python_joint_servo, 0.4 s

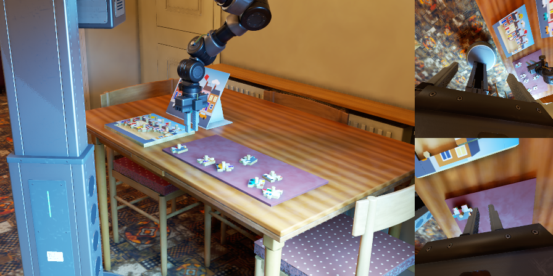R joints 49 58 -106 114 -46 -38 -88, 272 -364 846, 0 0 -100, 66 -75 0, 22. L joints 122 2 -94 132 -66 22 -137, 316 27 1257, 0 0 -100, 0 -100 0, 110. Torso joints 930. Base. Camera -1392 -494 1420, 94 4 -34, 5 -100 1
right.servo_j([0.854, 1.017, -1.857, 1.985, -0.806, -0.669, -1.543])
right.gripper.move(0.022)
left.servo_j([2.122, 0.043, -1.634, 2.305, -1.156, 0.376, -2.388])
left.gripper.move(0.110)
torso.move(0.930)
base.move(0.000, 0.000, 0.000)

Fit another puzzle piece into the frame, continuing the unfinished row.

right.servo_j([0.658, 1.312, -1.903, 2.008, -0.414, -0.611, -1.737])
